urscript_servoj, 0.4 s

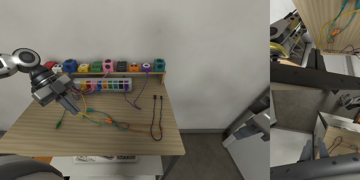R joints 84 54 -79 122 88 -88 16, 392 -167 194, 11 14 -98, -78 63 0, 19. L joints 88 105 -98 118 124 -76 -86, 267 342 163, -3 -61 -79, 100 -3 -1, 2. Torso joints 464. Base. Head 25 42. Camera 116 35 504, 67 31 -67, 42 -91 0
servoj([1.4688, 0.9427, -1.3749, 2.1217, 1.5303, -1.5272, 0.2782]) # right
rq_move(211) # right
servoj([1.5366, 1.8353, -1.7178, 2.0595, 2.1614, -1.3286, -1.5088]) # left
rq_move(249) # left
set_torso([0.464])
set_base([0.000, 0.000, 0.0000])
set_head([0.4350, 0.7344])

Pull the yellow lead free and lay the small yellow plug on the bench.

servoj([1.4677, 0.9431, -1.3755, 2.1222, 1.5290, -1.5262, 0.2783]) # right
servoj([1.5761, 1.8994, -1.6945, 2.1472, 2.0609, -1.2076, -1.1162]) # left
rq_move(255) # left
